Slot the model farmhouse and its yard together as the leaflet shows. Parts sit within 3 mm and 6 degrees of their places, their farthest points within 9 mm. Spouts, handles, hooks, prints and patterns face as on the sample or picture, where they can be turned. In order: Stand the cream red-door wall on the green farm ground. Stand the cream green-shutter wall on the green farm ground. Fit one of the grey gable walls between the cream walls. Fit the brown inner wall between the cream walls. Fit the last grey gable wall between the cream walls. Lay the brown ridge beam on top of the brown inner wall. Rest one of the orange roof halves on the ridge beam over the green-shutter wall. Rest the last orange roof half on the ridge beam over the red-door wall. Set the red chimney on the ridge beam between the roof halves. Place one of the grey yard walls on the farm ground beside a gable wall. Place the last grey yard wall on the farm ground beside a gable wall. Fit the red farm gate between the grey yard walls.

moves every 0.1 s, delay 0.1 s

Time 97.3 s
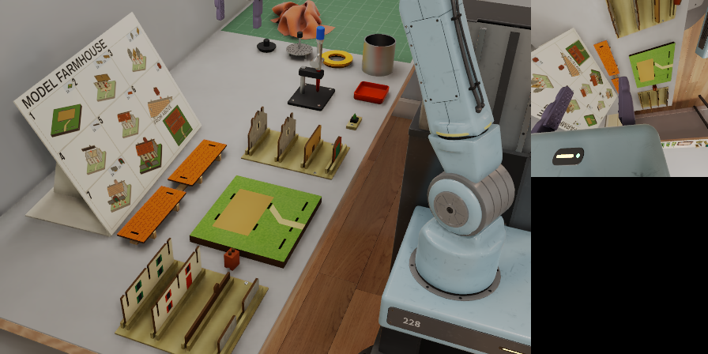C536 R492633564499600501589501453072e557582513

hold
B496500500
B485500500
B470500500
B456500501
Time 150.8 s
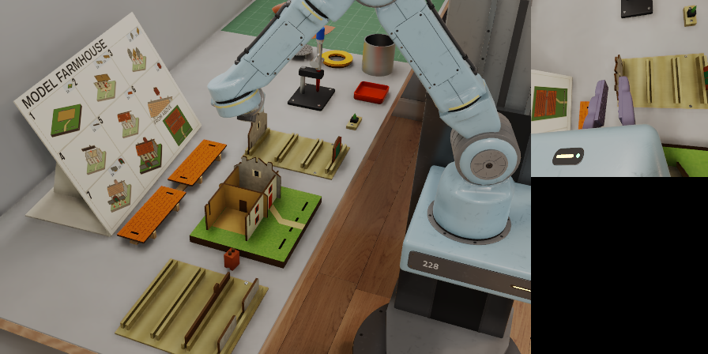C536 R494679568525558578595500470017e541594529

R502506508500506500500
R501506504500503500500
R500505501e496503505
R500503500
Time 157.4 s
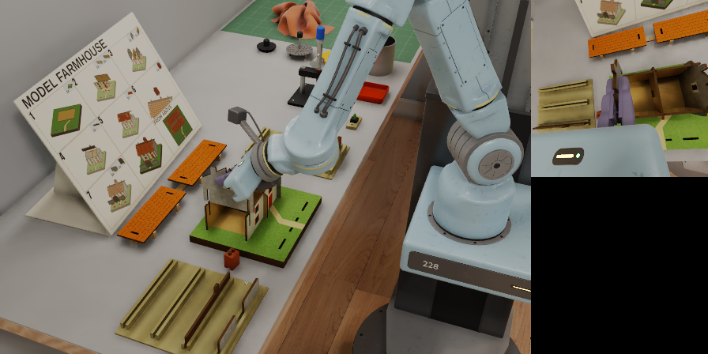C536 R478677495424558531537500593003e558584513

R500504500
R500503500
R500503500
hold
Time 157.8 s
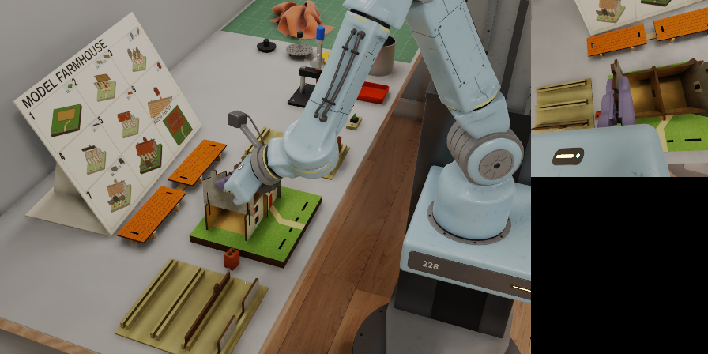C536 R478678495424558531538500593003e557585513

hold
hold
R500503500
R500505499
R499508498
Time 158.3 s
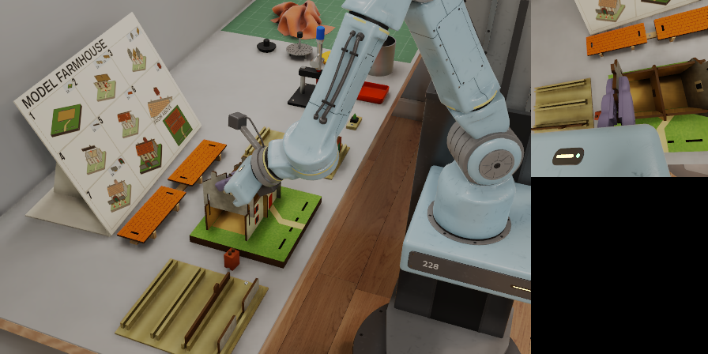C536 R478680495424558531538500593003e555586512

R499508498
R499507499
R500506500
R500505500
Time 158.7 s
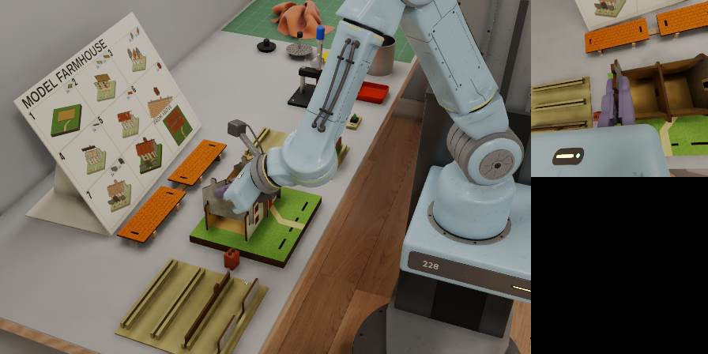C536 R478682494424558531538500593003e553587512

R500504500
R500504500
R499504500
hold
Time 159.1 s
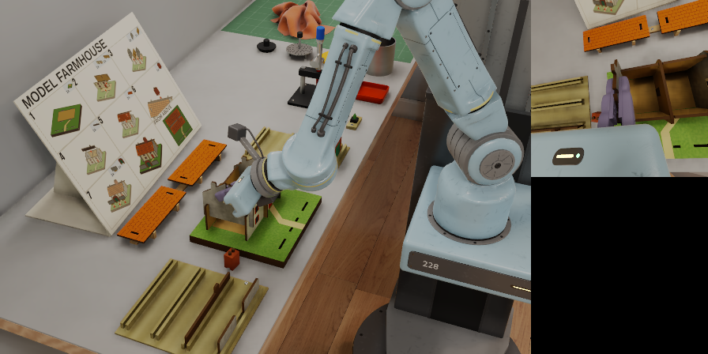C536 R478684494424558531538500593003e552588511

R500501500
hold
hold
hold
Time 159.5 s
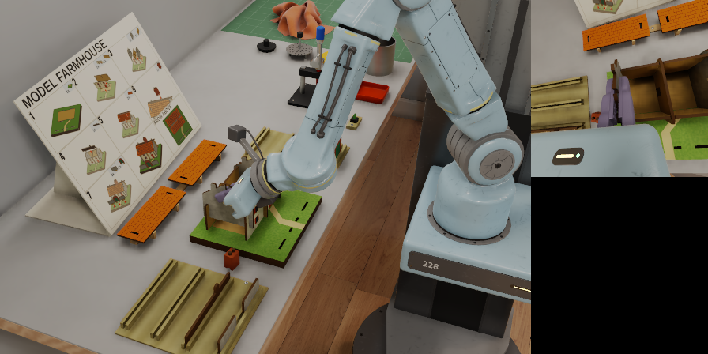C536 R477685494424558531538500593003e551588511

R500505500
R500510500
R500511500
R500509500
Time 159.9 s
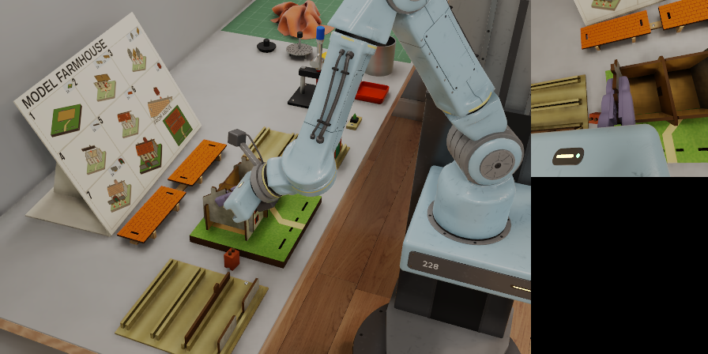C536 R478688494424558531538500593003e549590510

R500509500
R500509500
R500507500
R500506500
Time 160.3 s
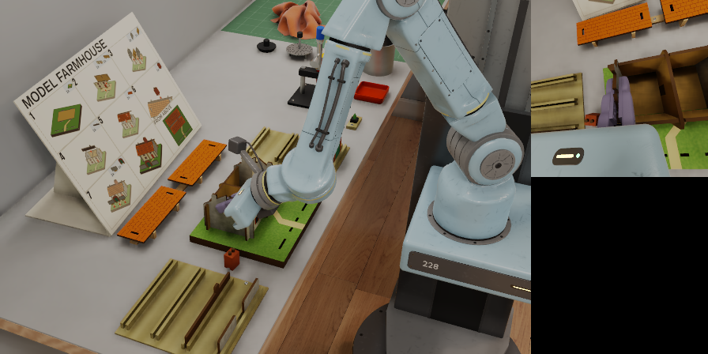C536 R478691494424558531538500593003e547591510

hold
hold
R500503501
R500501501
hold
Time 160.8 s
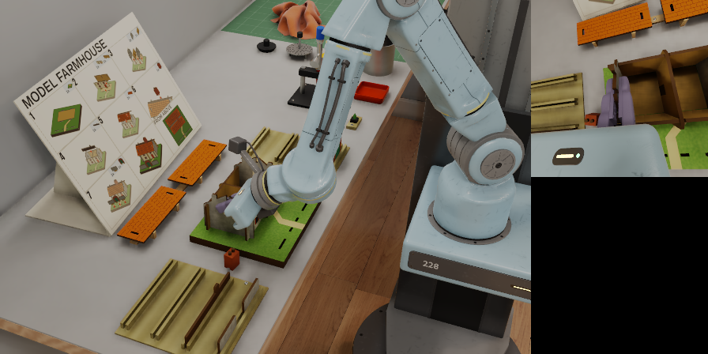C536 R478691494424558530538500593003e547591510

hold
R500500501500500500511
hold
hold
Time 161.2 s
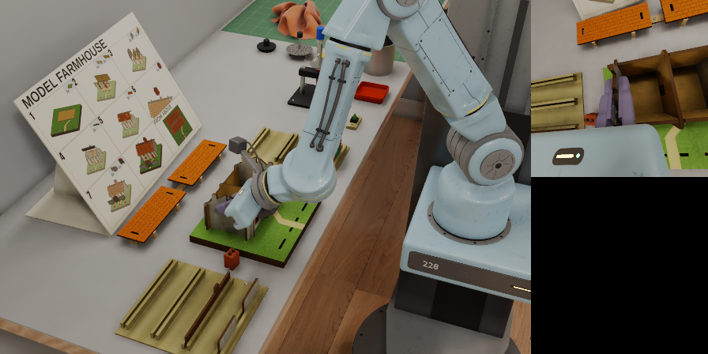C536 R478691494424558530537500593016e547591510

hold
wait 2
R500495501e502498504
R500488501e508494506
R501480500500499500500
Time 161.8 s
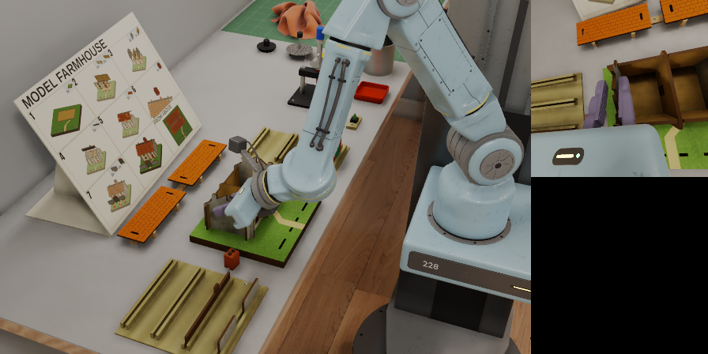C536 R478689495424558531538500593017e548590511

R500476498500498500500
R499479495500495500500
R498487490500491499500
R498494486500487499500
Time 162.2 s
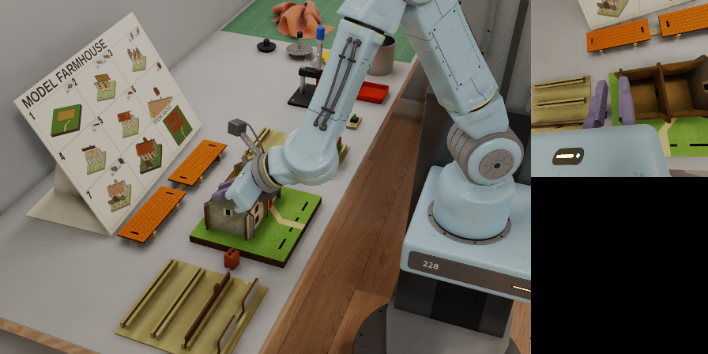C536 R477680493423558526532500595017e556585513

R497498482500484500500
R497501481500482500500
R496504481500481499500
R497506480500481499500
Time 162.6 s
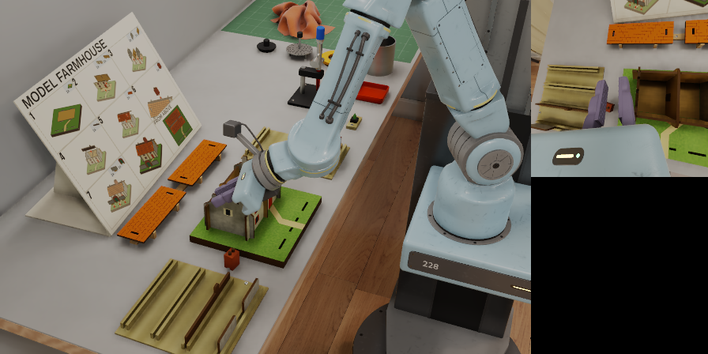C536 R476680485419558507508500600017e556585515

R497506480500481499500
R498506480501482500500e489505513
R498506480500482500500e487506514
R497507480500481499500e486508516
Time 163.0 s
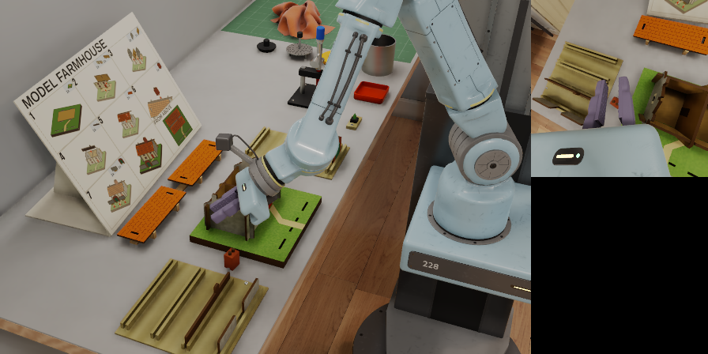C536 R475682477421559484480499598017e552587520

R498507480500481499500e483511523
R498506481500482499500e479515529
R498506481500481499500e476519534
R498507481500481500500e475522534
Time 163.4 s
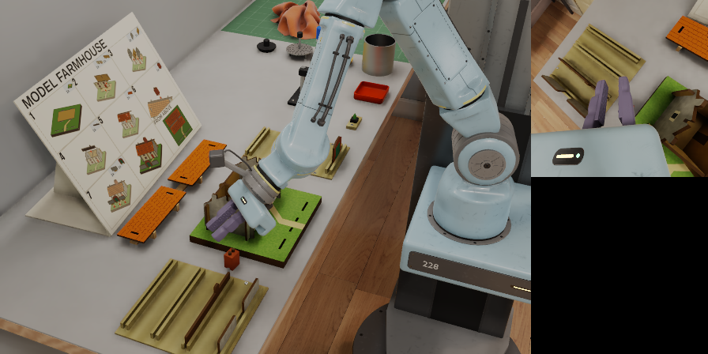C536 R475685469428560466457500590017e545591528

R499507481500481500500e475525532
R499506481500482499500e478525527
R499505481500482499500e480524522
R499506481500482499500e481524517
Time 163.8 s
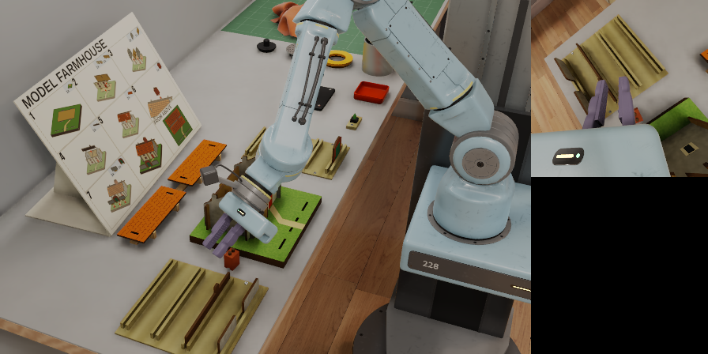C536 R474688460443561445431500572017e533604542

R500506482500482499500e482523512
R500507483500483499500e484519507
R500507484500483500500
R499508486500486500500
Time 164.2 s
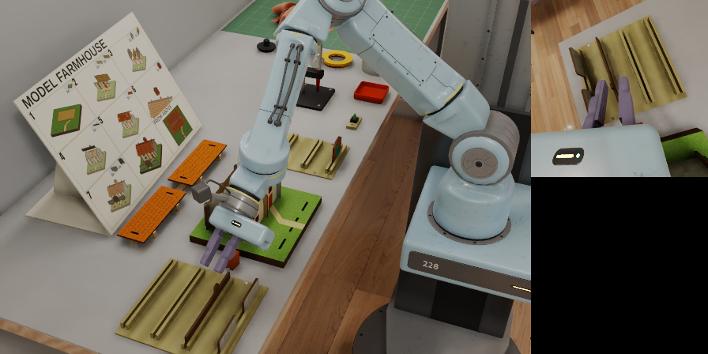C536 R474690452460561432414500551017e526612545

R499509490500490499500
R500509494500494499500
R500508497500497500500
R501505499
